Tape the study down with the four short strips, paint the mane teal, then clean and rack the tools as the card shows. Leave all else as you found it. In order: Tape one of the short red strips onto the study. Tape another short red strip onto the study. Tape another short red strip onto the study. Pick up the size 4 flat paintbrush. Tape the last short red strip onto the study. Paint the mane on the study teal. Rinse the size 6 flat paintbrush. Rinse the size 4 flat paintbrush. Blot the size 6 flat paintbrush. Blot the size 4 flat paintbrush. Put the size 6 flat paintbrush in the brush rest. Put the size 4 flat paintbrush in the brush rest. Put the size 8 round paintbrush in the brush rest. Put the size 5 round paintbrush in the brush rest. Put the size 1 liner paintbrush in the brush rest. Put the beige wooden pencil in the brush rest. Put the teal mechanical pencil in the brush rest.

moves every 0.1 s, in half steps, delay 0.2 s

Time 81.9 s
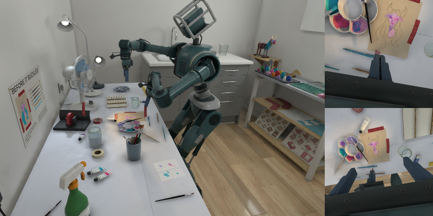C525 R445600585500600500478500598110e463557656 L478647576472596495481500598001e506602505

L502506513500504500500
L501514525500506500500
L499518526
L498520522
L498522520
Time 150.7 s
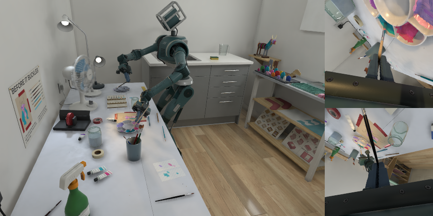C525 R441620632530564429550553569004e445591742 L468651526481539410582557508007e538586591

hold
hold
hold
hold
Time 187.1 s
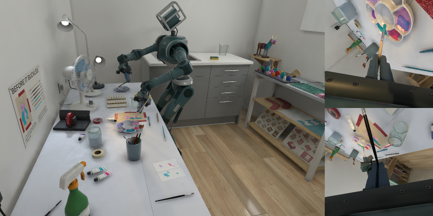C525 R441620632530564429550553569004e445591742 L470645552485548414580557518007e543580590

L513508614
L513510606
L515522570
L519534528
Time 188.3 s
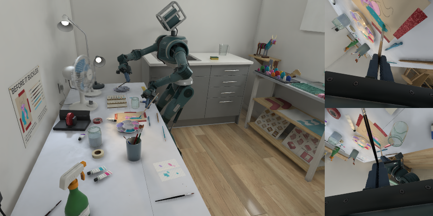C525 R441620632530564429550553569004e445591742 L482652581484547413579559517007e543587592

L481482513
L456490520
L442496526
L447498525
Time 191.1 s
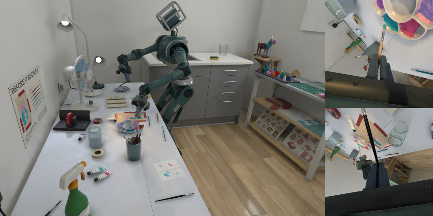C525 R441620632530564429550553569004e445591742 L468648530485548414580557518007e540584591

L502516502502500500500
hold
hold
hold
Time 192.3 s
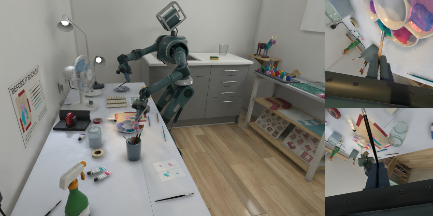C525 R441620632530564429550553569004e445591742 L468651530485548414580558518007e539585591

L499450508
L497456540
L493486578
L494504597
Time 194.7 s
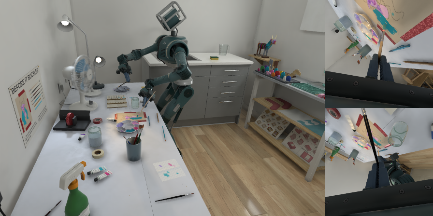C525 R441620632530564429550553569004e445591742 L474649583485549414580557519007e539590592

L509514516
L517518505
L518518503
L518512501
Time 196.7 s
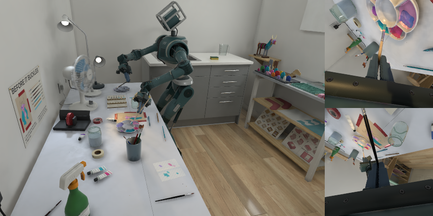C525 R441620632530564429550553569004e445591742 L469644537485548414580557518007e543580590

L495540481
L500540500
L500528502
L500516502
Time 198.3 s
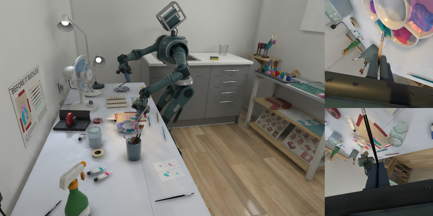C525 R441620632530564429550553569004e445591742 L468651530485548414579558518007e540586591

L500448508
L499456538
L500488575
L499504593
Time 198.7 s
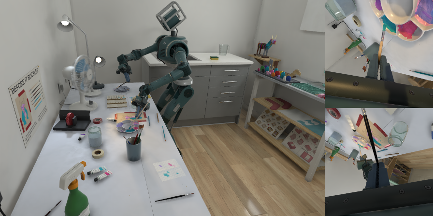C525 R441620632530564429550553569004e445591742 L468644534485549414580557519007e542582590

L500506596
L500506598
L500508598e486514501
L498508595e481520503
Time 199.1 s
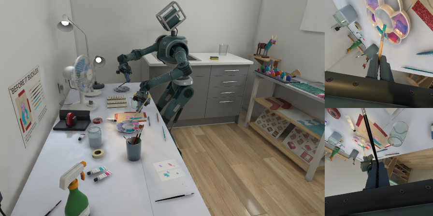C525 R441620632530564429550553569004e445591742 L468645554485549414580558519007e542583591

L497508589e480530506
L509522559500500498500
L516532523
L517532505
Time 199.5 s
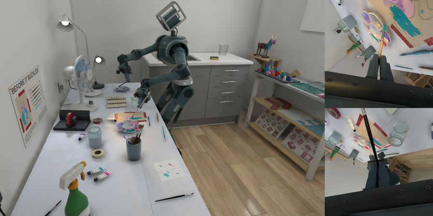C525 R441620632530564429550553569004e445591742 L468647571485549414580557519007e539587592

L518524501
L528512501
L539506499500500498500
L533494500
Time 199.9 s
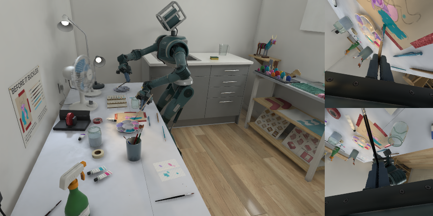C525 R441620632530564429550553569004e445591742 L473652572484548414579558518007e541588592

L511484506
L468482529
L431488552
L412496565
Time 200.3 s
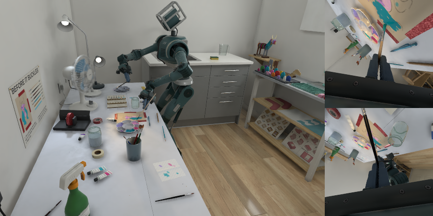C525 R441620632530564429550553569004e445591742 L474649574485549414580557518007e541586591

L417498564
L455504542
L497512518
L518518503
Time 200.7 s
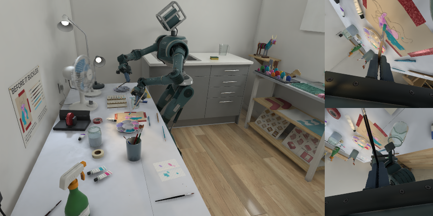C525 R440620632530564429550553569004e445591742 L459649587485549414580557519007e529600596

L520518502
L527512507
L534506513
L529494509
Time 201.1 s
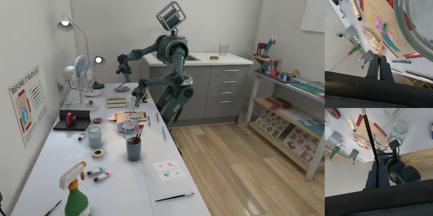C525 R441620632530564429550553569004e445591742 L463652588484548414579558518007e531600596

L514482499
L503468474
L498462447
L498470424
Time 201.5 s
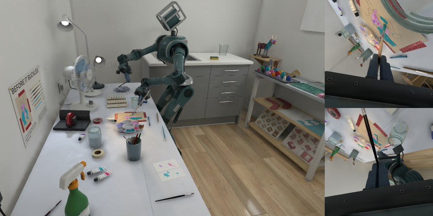C525 R441620632530564429550553569004e445591742 L466648587485549414580557518007e534596594

L501486411
L504494405
L504498403
L504498403
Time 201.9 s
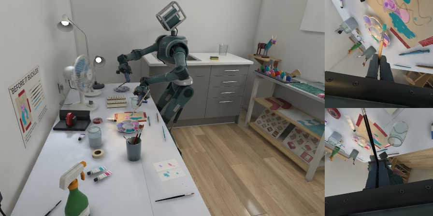C525 R441620632530564429550553569004e445591742 L466644569485549414580557519007e539587592

L504498403
L504496403
L504496403500500502500
L502498405
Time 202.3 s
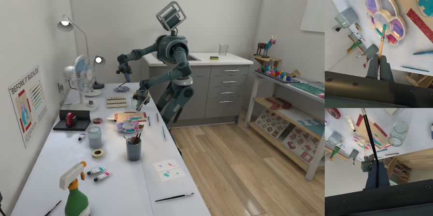C525 R441620632530564429550553569004e445591742 L467644548485549414580557518007e542582591

L503502411
L501520443
L500538480
L500542500
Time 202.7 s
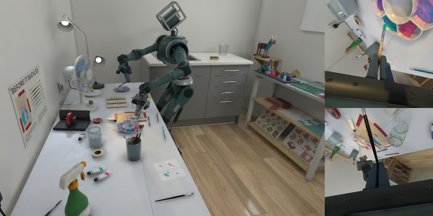C525 R441620632530564429550553569004e445591742 L468645530485549414580557519007e542583591

L500530502
L500514502
L500504502
hold
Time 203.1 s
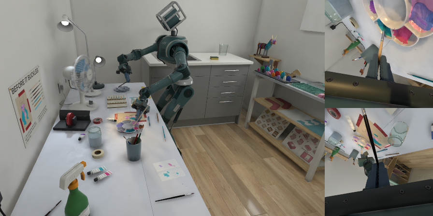C525 R441620632530564429550553569004e445591742 L468651530485548414580558518007e540586591

hold
hold
hold
hold
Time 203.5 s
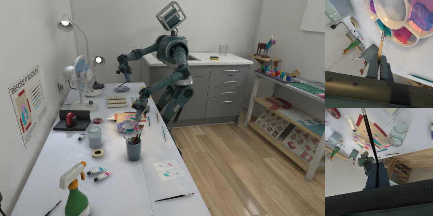C525 R441620632530564429550553569004e445591742 L468651530485548414580558518007e540586591

hold
hold
hold
hold
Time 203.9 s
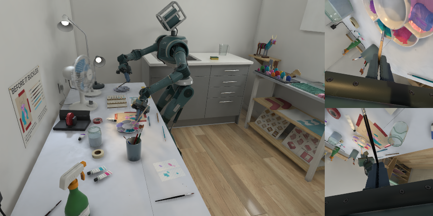C525 R441620632530564429550553569004e445591742 L468651530485548414580558518007e540586591

L500474502
L500450508
L498454544
L494486586
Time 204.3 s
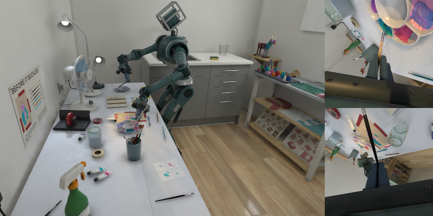C525 R441620632530564429550553569004e445591742 L468646531485549414580557518007e541583591

L490504606
L492506608e487514502
L492506608e481520503
L491506610e477530506
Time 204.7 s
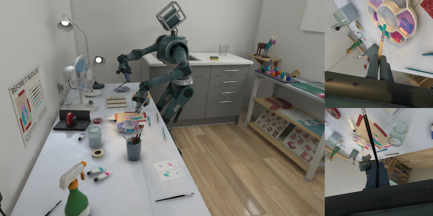C525 R441620632530564429550553569004e445591742 L467645551485549414580557518007e542583591

L491506610500500498500
L491506610
L492506608
L493510600
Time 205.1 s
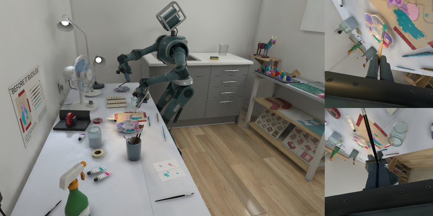C525 R441620632530564429549553569004e445591742 L465645574485549414580557518007e537590592

L504520566
L513532527
L518532503
L520524502
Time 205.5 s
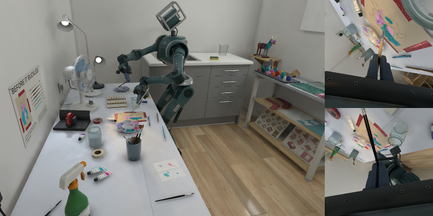C525 R441620632530564429550553569004e445591742 L465649589485549414580557518007e532598595

L529512506498500500500
L543508508
L551504508
L552502506
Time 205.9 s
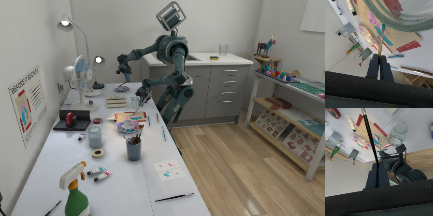C525 R441620632530564429550553569004e445591742 L471652590484547413579559517007e535598595

L536492505
L517480497
L499466473
L488460445
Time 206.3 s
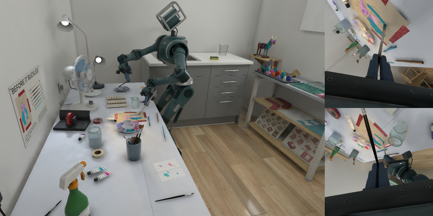C525 R441620632530564429550553569004e445591742 L478650591485548414580557518007e539593593

L482472421
L483488407
L482496401
L482496401
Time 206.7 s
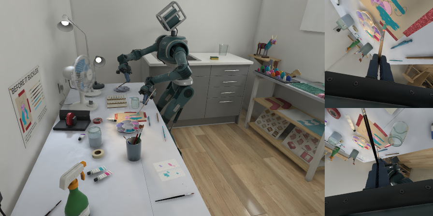C525 R441620632530564429550553569004e445591742 L475645575485548414580557518007e543584591

L484496401502500502500
L484498399
L484498399
L482498399
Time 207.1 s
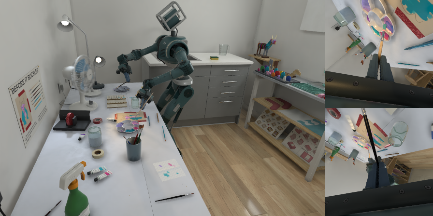C525 R441620632530564429550553569004e445591742 L472644554485549414580557519007e544580590

L482498401
L485502408
L491520441
L495540481
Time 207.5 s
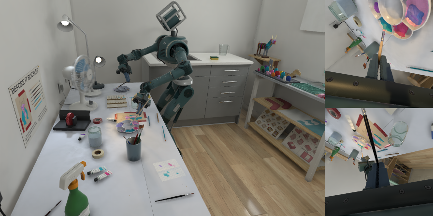C525 R441620632530564429550553569004e445591742 L469644533485549414580557519007e542582590

L498542502
L500530502
hold
L500504500
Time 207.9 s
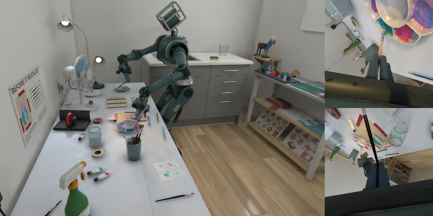C525 R441620632530564429550553569004e445591742 L468651530485548414580557518007e540586591

hold
hold
hold
hold
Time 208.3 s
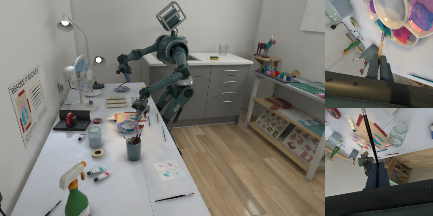C525 R441620632530564429550553569004e445591742 L468651530485548414580558518007e540586591

hold
hold
hold
L502504500
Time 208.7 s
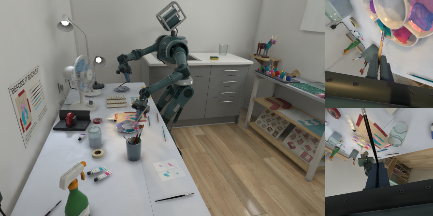C525 R441620632530564429550553569004e445591742 L468651530485548414580558518007e540587591

hold
hold
hold
L500474502
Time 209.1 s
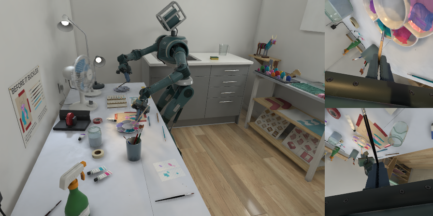C525 R441620632530564429550553569004e445591742 L468651530485548414580558518007e540586591

L498448510
L494454544
L492486586
L488504608e494508501
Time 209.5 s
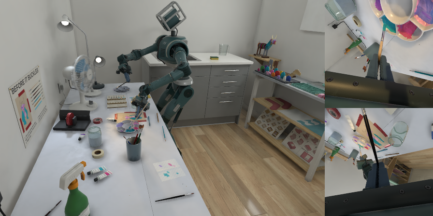C525 R441620632530564429550553569004e445591742 L468644534485549414580557518007e542582591

L487506612e483518503
L487506612e479524504
L489506612
L487506612
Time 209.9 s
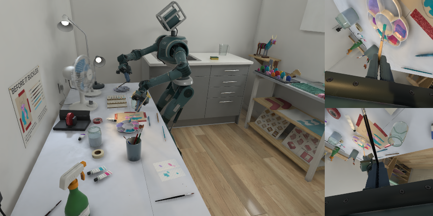C525 R441620632530564429550553569004e445591742 L465645557485549414580557518007e540585591

L487506612498500498500
L487506612
L491508604
L502520567
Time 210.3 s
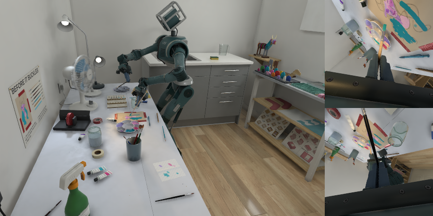C525 R441620632530564429550553569004e445591742 L462646581485548414580557518007e533595594

L513532527
L518532503
L520522502
L531512506
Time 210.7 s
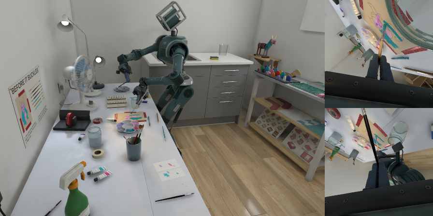C525 R441620632530564429550553569004e445591742 L464651590485548414580557518007e531601596

L543506508
L536494505
L518482499
L503482482
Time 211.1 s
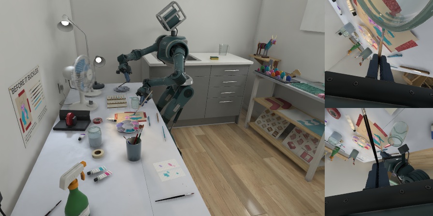C525 R441620632530564429550553569004e445591742 L471651591484548414580558517007e535598595

L497488471
L504502476
L513512494
L518516501
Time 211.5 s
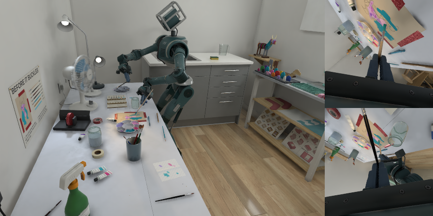C525 R441620632530564429550553569004e445591742 L472649587485548414580557518007e537595594

L518518503
L518512503
L520506504
L516494501
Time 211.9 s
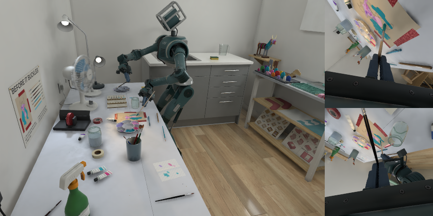C525 R441620632530564429550553569004e445591742 L475652588484547413579558517007e539595594

L509480496
L496464467
L486458436
L481472407
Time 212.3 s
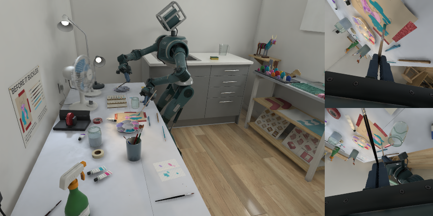C525 R441620632530564429550553569004e445591742 L477648585485548414580557518007e541590592

L482488393500500502500
L483496387
L483496387
L481496384
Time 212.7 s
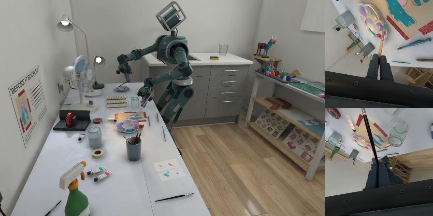C525 R441620632530564429550553569004e445591742 L473644564485548414580557518007e544582591

L481498384
L483498385
L483502393
L488520433
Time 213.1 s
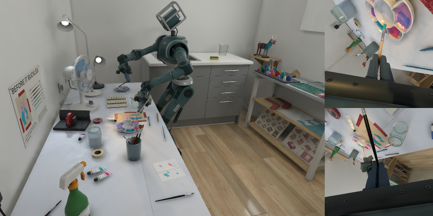C525 R441620632530564429550553569004e445591742 L470644539485548413580557518007e543581590

L494540477
L498540500500500500500
L500530502
hold
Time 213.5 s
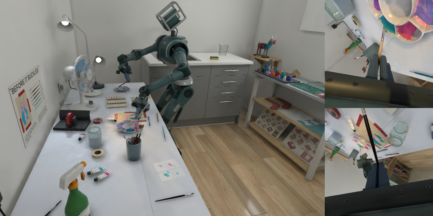C525 R441620632530564429550553569004e445591742 L468650530485548414580557518007e540586591

L502506500
hold
hold
hold
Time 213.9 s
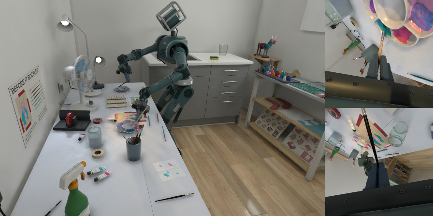C525 R441620632530564429550553569004e445591742 L468651530485548413580558518007e540587591

hold
hold
hold
hold
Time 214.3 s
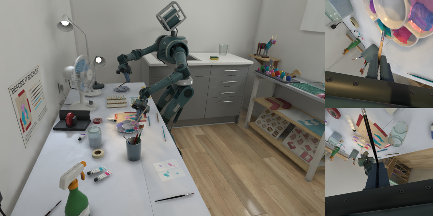C525 R441620632530564429550553569004e445591742 L468651530485548413580558518007e540587591

hold
hold
L500474502
L499450508
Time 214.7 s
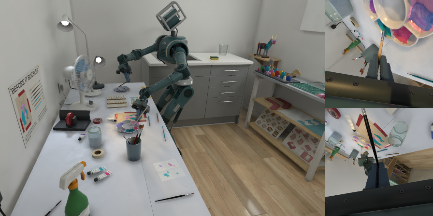C525 R441620632530564429550553569004e445591742 L468651530485548413580558518007e540587591

L490456541
L483486580
L479502600e486512501
L479504600
